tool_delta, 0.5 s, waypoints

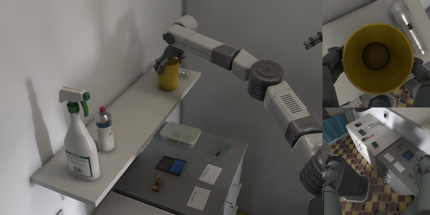R 581 498 1139, -72 60 -36, -45 1 89, 126, tips 0 -75 146, 12 74 147, -12 74 147. L 22 654 1338, -28 89 37, 81 0 59, 88, tips 0 56 145, 12 -49 146, -12 -50 146. Camera 753, 0 54 84, 100 1 0

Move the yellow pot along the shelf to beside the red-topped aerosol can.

R500500500500500500500 L505499490500500500483t500483500i500512500m500513500
